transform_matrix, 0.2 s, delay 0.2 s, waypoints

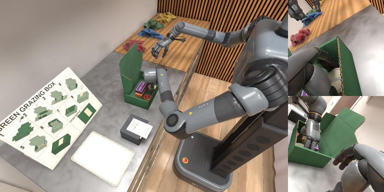R 584 -237 936, 17 30 -94, 44 83 34, 62, tips 17 8 123, 27 86 125, 6 86 124, -16 86 121. L 542 -22 825, 0 0 -100, -37 93 0, 73, tips 17 -2 123, 28 -91 124, 6 -92 125, -13 -40 69. Base. Camera 259 657 1555, 30 -59 -75, -89 -45 -1
right matrix: -0.881 0.442 0.167 0.584 0.473 0.829 0.299 -0.237 -0.006 0.343 -0.939 0.936; gripper: 0.062; thumb: 0.017 0.008 0.123; index: 0.027 0.086 0.125; middle: 0.006 0.086 0.124; ring: -0.016 0.086 0.121
left matrix: -0.928 -0.373 0.004 0.542 -0.373 0.928 0.005 -0.022 -0.005 0.003 -1.000 0.825; gripper: 0.073; thumb: 0.017 -0.002 0.123; index: 0.028 -0.091 0.124; middle: 0.006 -0.092 0.125; ring: -0.013 -0.040 0.069
base: 0.000 0.000 0.000

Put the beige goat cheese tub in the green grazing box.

right matrix: -0.876 0.452 0.170 0.584 0.483 0.826 0.292 -0.236 -0.009 0.337 -0.941 0.935
left matrix: -0.927 -0.375 0.002 0.542 -0.375 0.927 0.003 -0.022 -0.003 0.002 -1.000 0.890; ring: -0.013 -0.040 0.068
